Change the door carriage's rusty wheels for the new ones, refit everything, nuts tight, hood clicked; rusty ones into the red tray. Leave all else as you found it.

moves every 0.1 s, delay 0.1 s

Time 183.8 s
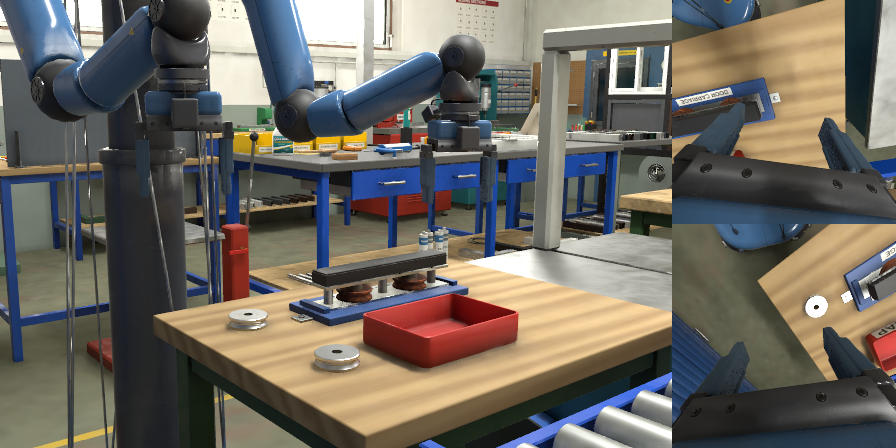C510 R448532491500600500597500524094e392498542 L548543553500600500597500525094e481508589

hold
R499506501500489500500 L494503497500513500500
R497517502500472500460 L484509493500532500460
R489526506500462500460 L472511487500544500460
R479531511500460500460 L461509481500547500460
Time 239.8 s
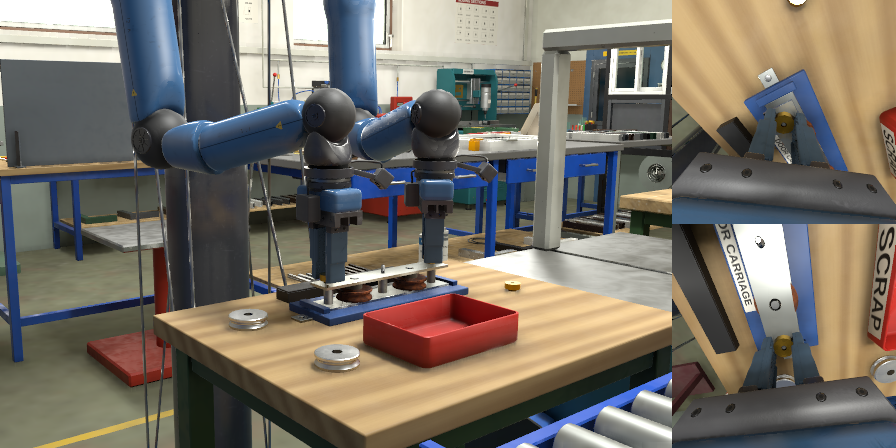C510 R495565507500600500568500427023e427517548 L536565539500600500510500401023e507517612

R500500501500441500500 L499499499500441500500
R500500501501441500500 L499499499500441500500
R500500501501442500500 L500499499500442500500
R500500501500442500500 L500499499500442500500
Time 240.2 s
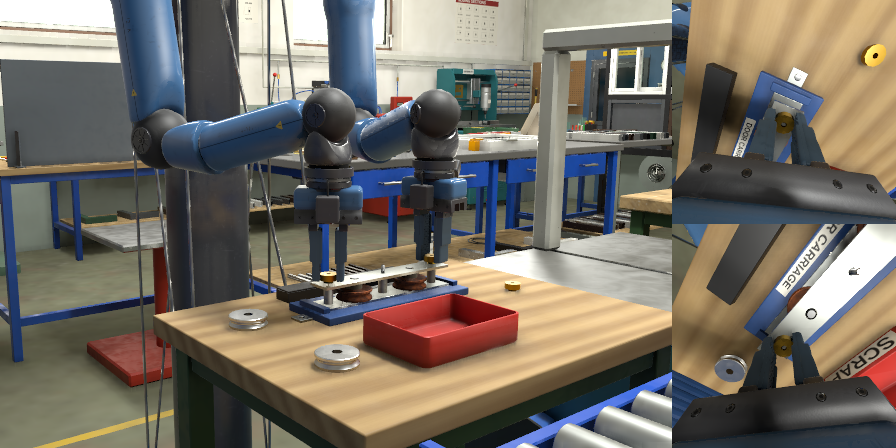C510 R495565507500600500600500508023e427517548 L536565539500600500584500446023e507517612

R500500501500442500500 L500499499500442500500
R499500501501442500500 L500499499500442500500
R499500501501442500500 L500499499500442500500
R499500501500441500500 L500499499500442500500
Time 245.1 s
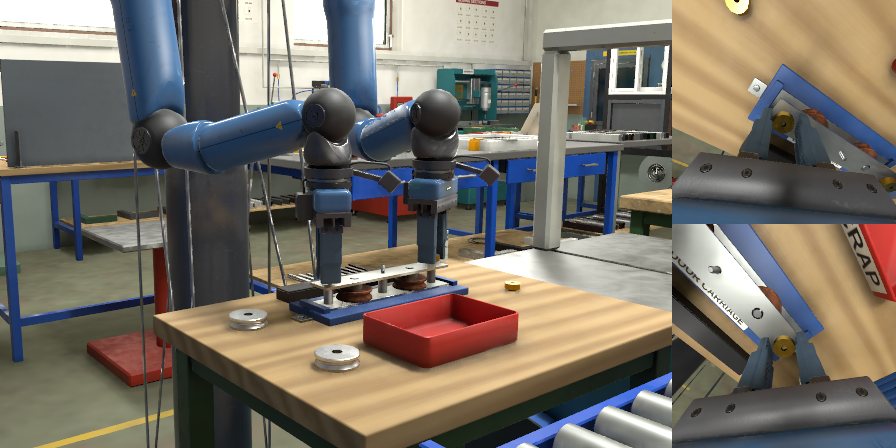C510 R495565507500600500505500400031e427517548 L536565539500600500443500418031e507517612

R499500501500517500500 L500500500500516500500
L500500500500506500500
R499500500500497501500 L500499500500497500500
R500500500500475501500 L499499500500475500500
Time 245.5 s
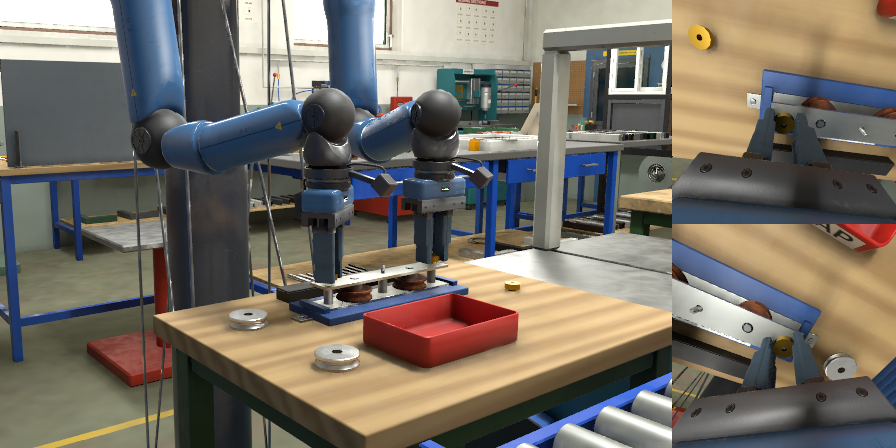C510 R495565507500600500470500405025e427517548 L536565539500600500419500442025e507517612

R500500500500453500500 L500499500500453500500
R500500500500443499500 L499499500500443500500
R500500500500442499500 L499499500500442500500
R500500500500442500500 L499499500500442500500
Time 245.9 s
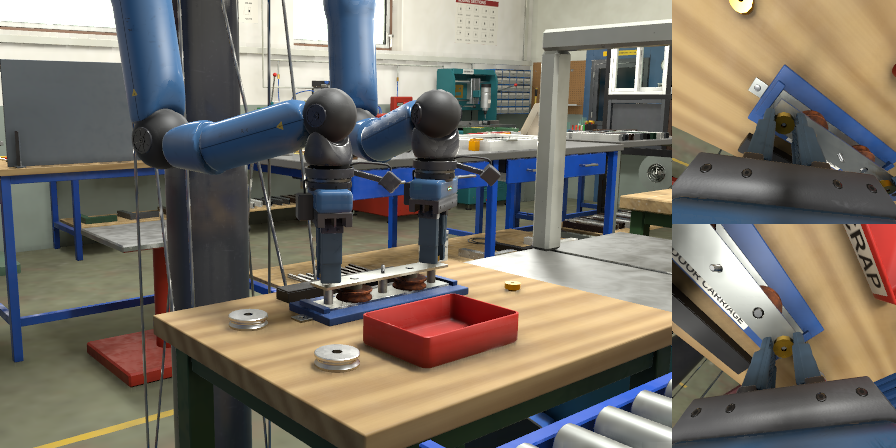C510 R495565507500600500529500404025e427517548 L536565539500600500466500406025e507517612

R500500500500442500500 L499499500500442500500
R500500500500442499500 L499499499500442500500
R500500500501441500500 L499499499500441500500
R500500500500441500500 L499499499500442500500
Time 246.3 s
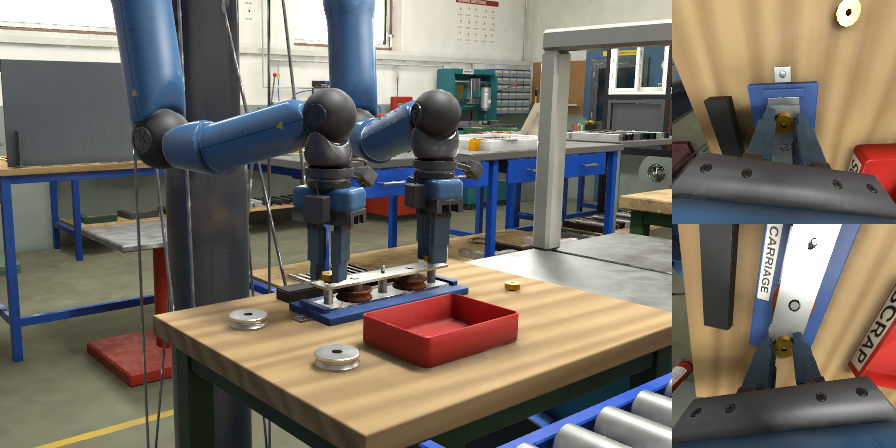C510 R495565507500600500593500463025e427517548 L536565539500600500552500414025e507517612

R500500500500442500500 L499499499500442500500
R500500500501442500500 L500499499500442500500
R500500500501442500500 L500499499500442500500
R500500500500442500500 L500499499500441500500
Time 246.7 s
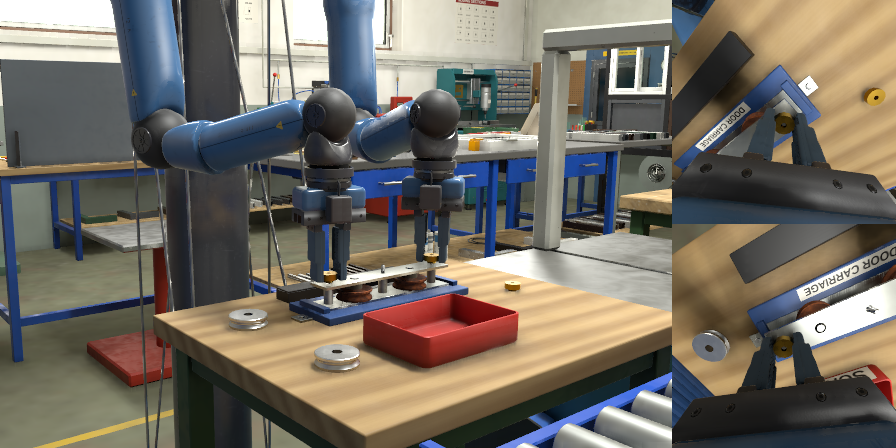C510 R495565507500600500587500550025e427517548 L536565539500600500599500487025e507517612

R500499500500441500500 L500499499500441500500
R500499500501442500500 L500499499500442500500
R500499500501442500500 L500499499500442500500
R500499500500441500500 L500499499500442500500
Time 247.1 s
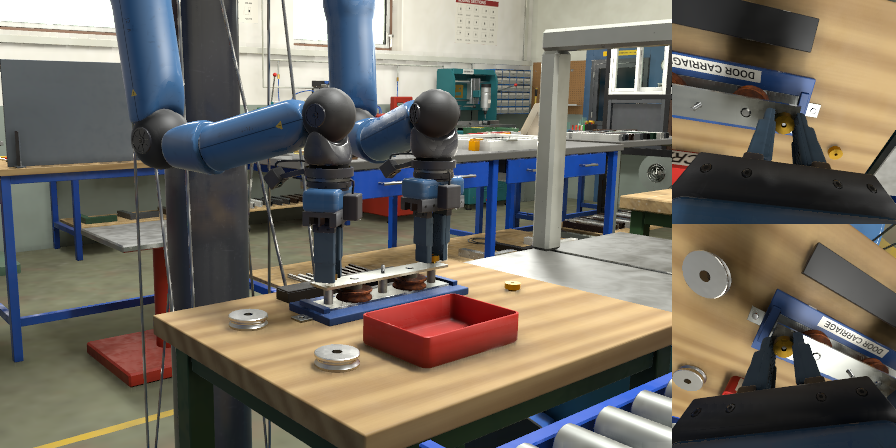C510 R495565507500600500516500599025e427517548 L536565539500600500572500570025e507517612

R500499500500442500500 L501499499500442500500
R500499500501442500500 L501499499500442500500
R500499500501442500500 L501499499500442500500
R500499500500442500500 L501499500500441500500
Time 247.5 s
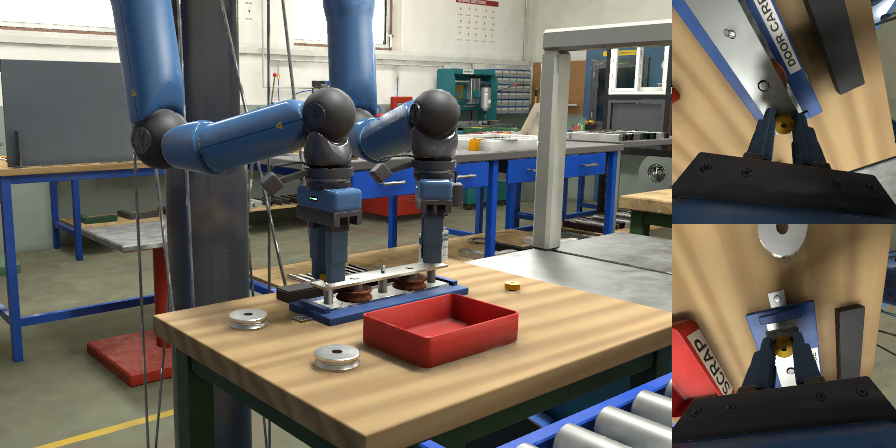C510 R495565507500600500433500574025e427517548 L536565539500600500491500600025e507517612

R500499500500441500500 L501499500500441500500
R500499501500441500500 L501499500500442500500
R500499500500442500500 L500499500500442500500
R500499500500442500500 L500499500500441500500
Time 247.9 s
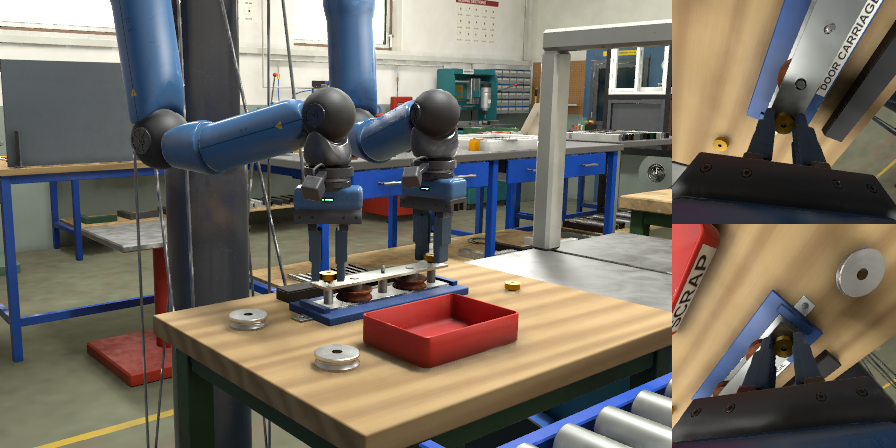C510 R495565507500600500400500493025e427517548 L536565539500600500417500555025e507517612

R500499500500446500510 L500499500500446500510
R500499500500467500507 L500499500500467500507
R500499500500488500500 L500499500500488500500
hold
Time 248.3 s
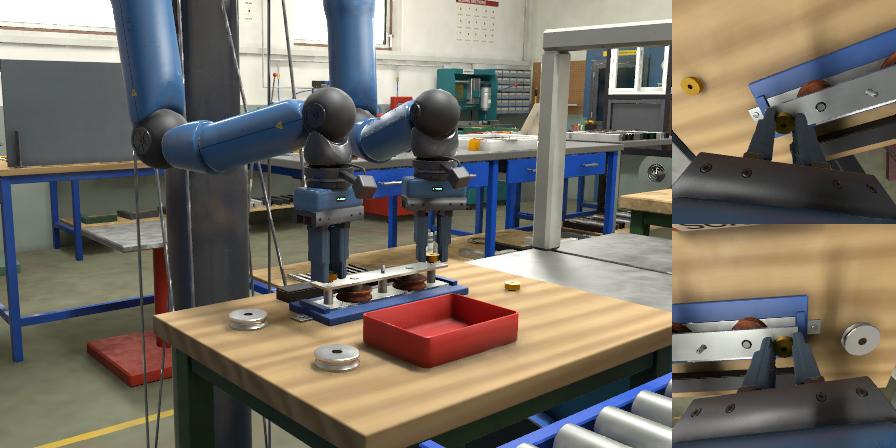C510 R495565507500600500430500428025e427517548 L536565539500600500401500485025e507517612

hold
R499500501
hold
hold
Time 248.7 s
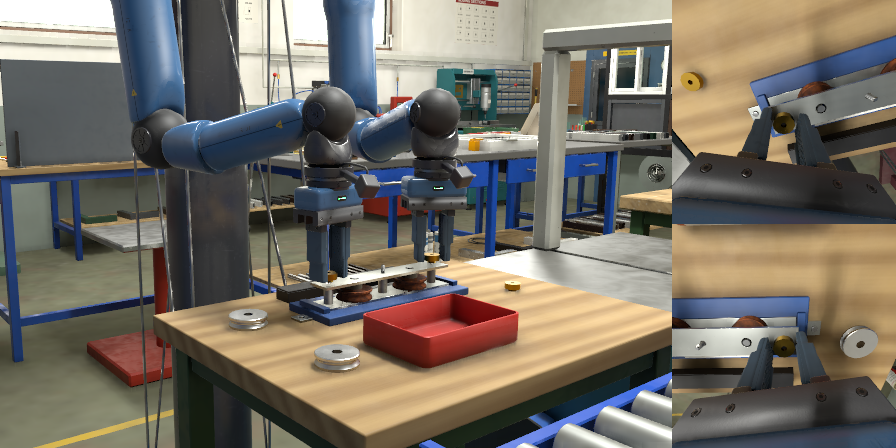C510 R495565507500600500432500427032e427517548 L536565539500600500401500483032e507517612

R500500500
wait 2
R500500500500525500500 L500500501500525500500
R500500500500550500500 L500500501500550500500
R500500500500557500500 L500499500500557500500
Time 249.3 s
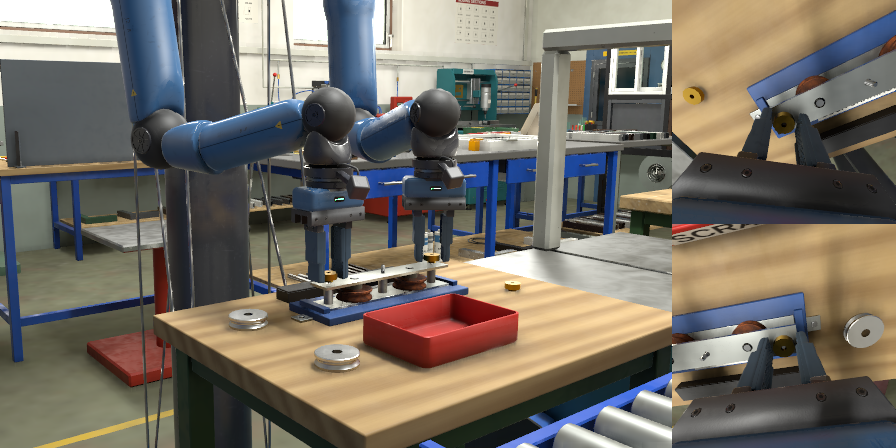C510 R495565507500600500415500448032e427517548 L536565539500600500400500510032e507517612

R500499500500557500500 L500499500500557500500
R500499500500557500500 L500500500500557500500
R500500500500558500500 L500500500500558500500
R500500500500558500500 L500500500500558500500
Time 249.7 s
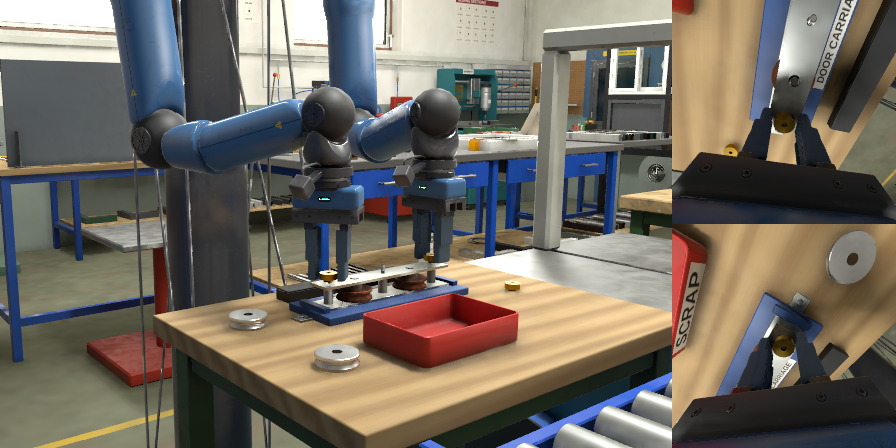C510 R495565507500600500405500532032e427517548 L536565539500600500444500583032e507517612

R500500500500558500500 L500500500500558500500
R500500500500558500500 L500500500500558500500
R500500501500557501500 L500499500500557500500
R500499501500557501500 L500499500500557500500
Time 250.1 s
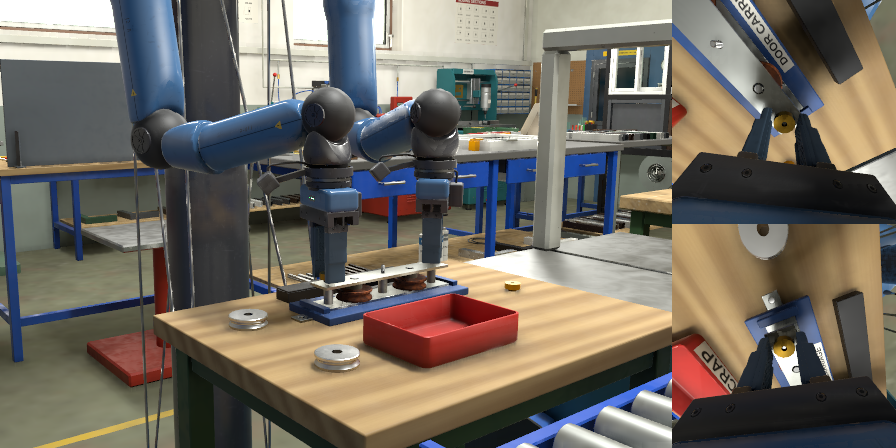C510 R495565507500600500466500594032e427517548 L536565539500600500530500596032e507517612

R500499500500558500500 L500500500500558500500
R500500500500558500500 L500500500500558500500
R500500500500558500500 L499500500500558500500
R500500500500558500500 L499500500500558500500
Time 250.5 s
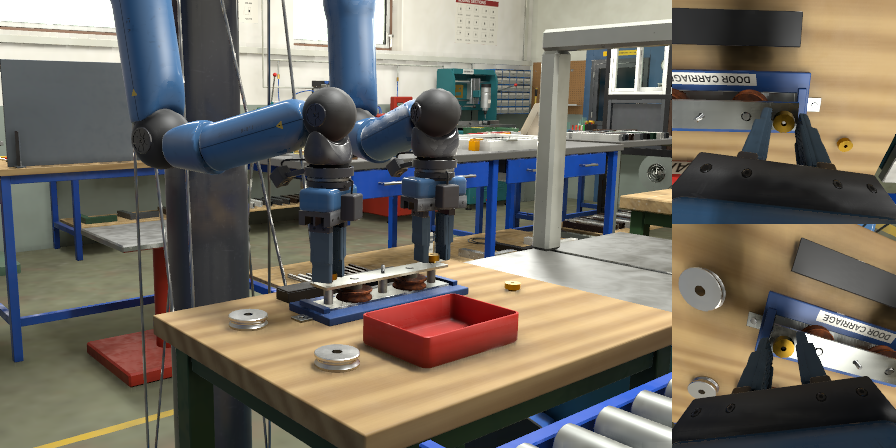C510 R495565507500600500551500586032e427517548 L536565539500600500593500537032e507517612

R500500500500557500500 L500500500500557500500
R500500500500557500500 L500499500500557500500
R500499500500558500500 L500499500500558500500
R500499500499558500500 L500500500500558500500
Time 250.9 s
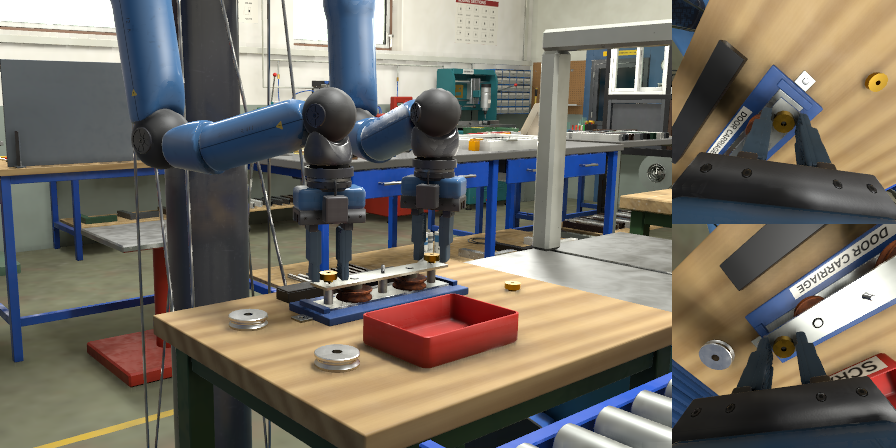C510 R495565507500600500599500515032e427517548 L536565539500600500588500452032e507517612

R500500500499558500500 L500500501500558500500
R499500500500558500500 L500500501499558500500
R499500500500557500500 L500500500499557500500
R500500500500557500500 L500499500500557500500
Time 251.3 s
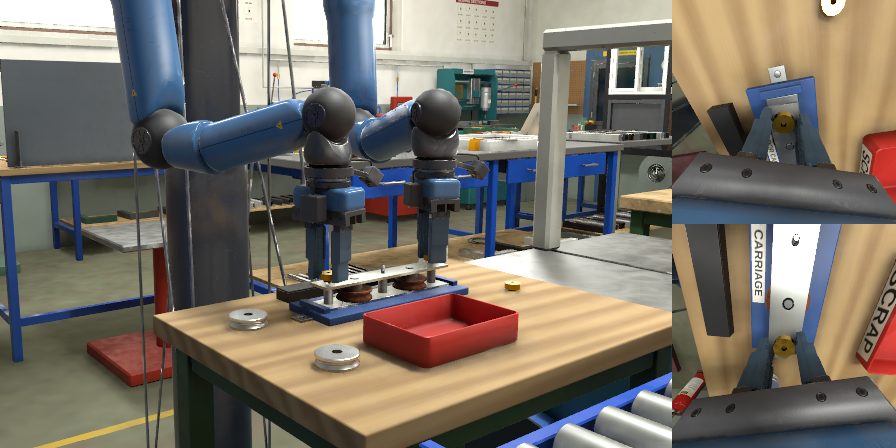C510 R495565507500600500573500432032e427517548 L536565539500600500517500402032e507517612

R500500501500558500500 L500499500500558500500
R500499500500558500500 L500500500500558500500
R500499500500554500481 L500500500500554500481
R500500500500536500500 L500500500500536500500
